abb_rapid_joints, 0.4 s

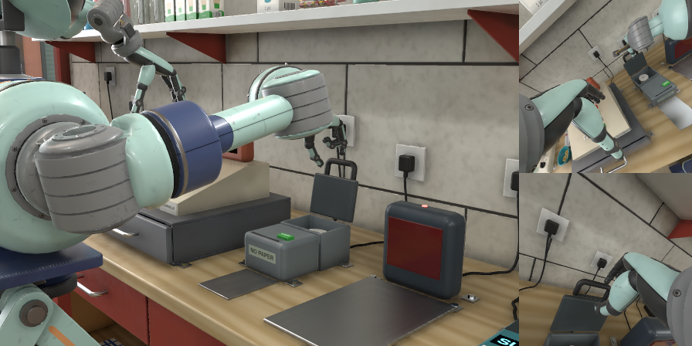R joints 102 1 -100 64 -136 75 -85, 746 38 236, 41 0 -91, 86 -33 39, 27, tips 15 18 124, 15 75 125, 6 43 74, -10 40 66. L joints -5 129 36 128 105 -63 59, 428 242 346, 0 0 -100, -100 0 0, 96, tips 15 12 123, 21 -106 124, 4 -106 125, -13 -107 122. Torso joints 393. Camera -199 -801 448, 64 74 -20, 75 -66 0
T_ROB_R: MoveAbsJ [101.8,1.0,-99.7,64.0,-136.3,75.1,-85.1], vmax, fine, tool0;
T_ROB_R: g_MoveTo 26.7;
T_ROB_R: Set_thumb [15.0,17.7,124.2];
T_ROB_R: Set_index [14.6,75.4,125.4];
T_ROB_R: Set_middle [6.2,43.4,74.0];
T_ROB_R: Set_ring [-10.2,40.0,66.1];
T_ROB_L: MoveAbsJ [-5.3,128.7,35.7,127.7,104.6,-63.0,59.3], vmax, fine, tool0;
T_ROB_L: g_MoveTo 96.0;
T_ROB_L: Set_thumb [15.0,12.0,123.1];
T_ROB_L: Set_index [21.1,-105.6,124.2];
T_ROB_L: Set_middle [4.0,-106.2,125.3];
T_ROB_L: Set_ring [-12.6,-106.9,121.5];
Set_torso [393.4];

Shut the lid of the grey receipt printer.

T_ROB_R: MoveAbsJ [97.9,-1.5,-96.2,54.2,-139.5,68.2,-94.5], vmax, fine, tool0;
T_ROB_R: g_MoveTo 4.7;
T_ROB_R: Set_thumb [15.0,33.3,124.3];
T_ROB_R: Set_index [15.5,60.0,125.4];
T_ROB_R: Set_middle [6.2,43.6,73.8];
T_ROB_R: Set_ring [-10.2,40.8,65.8];
T_ROB_L: MoveAbsJ [-5.2,128.7,35.7,127.7,104.6,-63.0,59.3], vmax, fine, tool0;
